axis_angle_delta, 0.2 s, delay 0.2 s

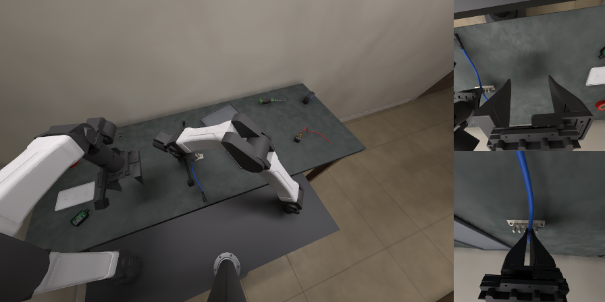R 399 25 44, 50 -12 -86, 17 98 -4, 6. L 299 239 164, 4 -1 -100, 2 100 -1, 75. Camera 18 -23 691, 49 -17 -85, -33 -94 0

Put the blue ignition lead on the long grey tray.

right position: 0.4 -0.4 11.2; rotation: 0.41 -0.83 0.39 6.5; gripper: 0.0
left position: 0.0 0.0 0.0; rotation: 0.87 0.10 0.49 0.1
